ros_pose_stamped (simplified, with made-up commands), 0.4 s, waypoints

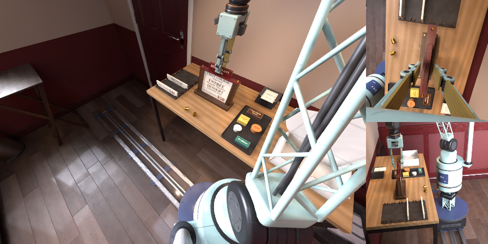R 694 -95 1096, 0 0 -100, 66 -75 0, 42. Base. Camera 53 201 1475, 59 -7 -81, -12 -99 0
pose: {position: {x: 0.6936, y: -0.0953, z: 1.0962}, orientation: {x: -0.935, y: -0.354, z: 0.000, w: 0.000}}
gripper: {position: 0.0420}
base: {forward: 0.0000, left: 0.0000, turn_left: 0.000}

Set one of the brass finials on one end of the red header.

pose: {position: {x: 0.6931, y: -0.0948, z: 1.1333}, orientation: {x: -0.940, y: -0.340, z: 0.010, w: 0.001}}
base: {forward: 0.0001, left: 0.0000, turn_left: 0.000}
